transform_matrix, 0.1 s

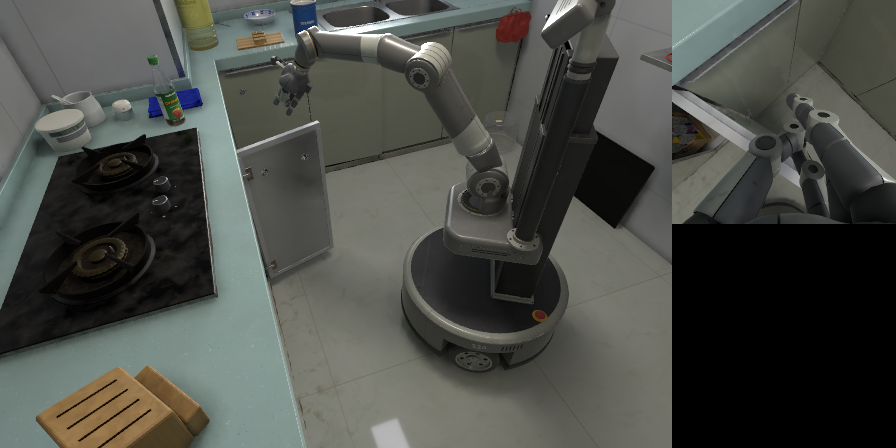R 788 -168 812, 54 -12 -83, -22 -97 0, 0, tips 0 30 167, 30 12 189, 0 42 189, -30 11 189. Base. Camera 184 1097 1480, 24 -69 -68, -96 -26 -8
matrix: 0.810 -0.222 0.543 0.788 -0.185 -0.975 -0.124 -0.168 0.557 0.000 -0.831 0.812; gripper: 0.000; thumb: 0.000 0.030 0.167; index: 0.030 0.012 0.189; middle: 0.000 0.042 0.189; ring: -0.030 0.011 0.189
base: 0.000 0.000 0.000

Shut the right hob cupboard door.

matrix: 0.815 -0.256 0.519 0.787 -0.216 -0.967 -0.138 -0.200 0.538 0.000 -0.843 0.769; thumb: 0.000 0.040 0.158; middle: 0.000 0.026 0.189
